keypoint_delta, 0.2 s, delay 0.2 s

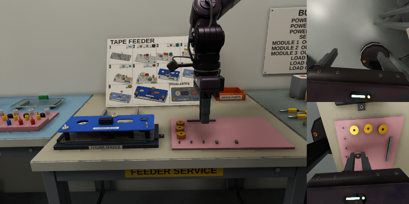R 131 241 585, -1 100 0, 2 0 100, 17. L -428 149 269, 0 100 0, 65 0 76, 110. Base. Camera 307, -1 31 95, 100 4 0

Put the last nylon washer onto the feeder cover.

R396466491502500517502500484 L499501500 B500500500
